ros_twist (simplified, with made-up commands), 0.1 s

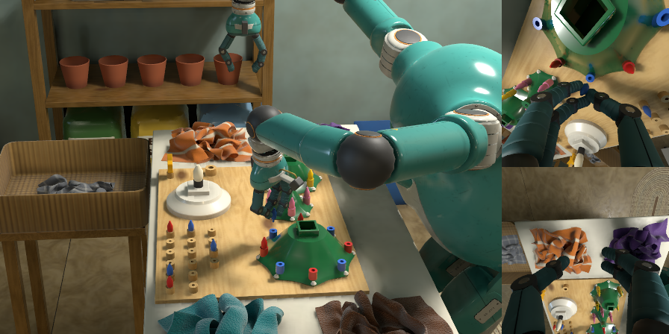R 462 -443 964, 0 0 -100, -100 -1 0, 47, tips 0 -32 145, 12 32 147, -12 31 147. L 449 115 849, -10 -23 -97, 73 65 -23, 0, tips 0 8 144, 12 -11 147, -12 1 142. Base. Camera 631 1543 1714, -9 -88 -47, -100 9 1

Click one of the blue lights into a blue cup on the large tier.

right_twist: {linear: {x: 0.000, y: 0.000, z: 0.000}, angular: {x: 0.00, y: 0.00, z: 0.00}}
right_gripper: {position: 0.047}
right_thumb: {thumb_x: 0.000, thumb_y: 0.000, thumb_z: 0.000}
right_index: {index_x: 0.000, index_y: 0.000, index_z: 0.000}
right_middle: {middle_x: 0.000, middle_y: 0.000, middle_z: 0.000}
left_twist: {linear: {x: 0.003, y: 0.003, z: -0.020}, angular: {x: -0.01, y: 0.10, z: 0.00}}
left_gripper: {position: 0.000}
left_thumb: {thumb_x: 0.000, thumb_y: 0.000, thumb_z: 0.000}
left_index: {index_x: 0.000, index_y: 0.000, index_z: 0.000}
left_middle: {middle_x: 0.000, middle_y: 0.000, middle_z: 0.000}
cmd_vel: {linear: {x: 0.000, y: 0.000}, angular: {z: 0.00}}
